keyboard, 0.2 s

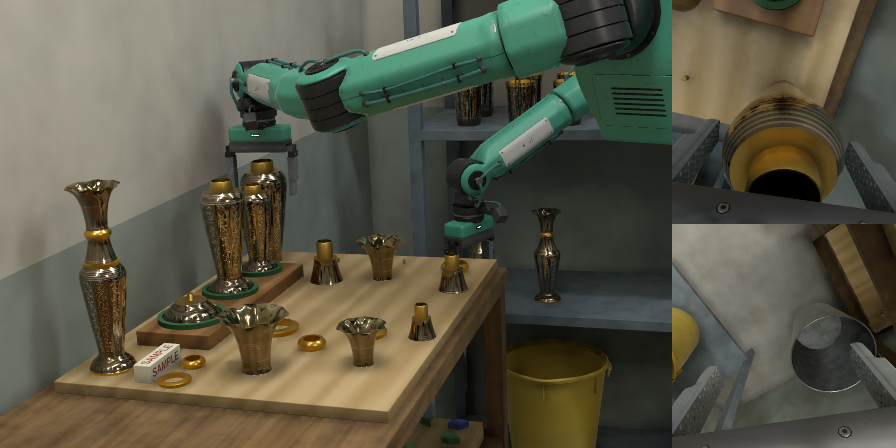R 240 648 2119, 0 100 0, -67 0 -74, 110. L -164 412 1998, -1 100 0, -96 -1 27, 108. Base. Camera 1394, -1 24 97, 100 6 0

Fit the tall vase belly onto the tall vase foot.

-
